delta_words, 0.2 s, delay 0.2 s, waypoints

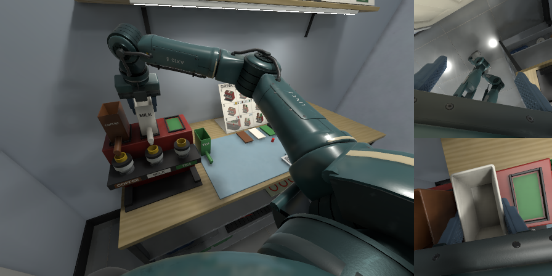R -215 220 446, -19 92 34, 92 5 38, 53. L -505 179 -52, 1 100 1, 27 -1 96, 110. Base. Head -34 38. Camera 529, 0 61 79, 100 0 0

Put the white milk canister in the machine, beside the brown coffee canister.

R left 3 down 7 near 2 tipaway 3 tipright 2 close 10 L right 1 down 1 cw 1 B500500500 E501500
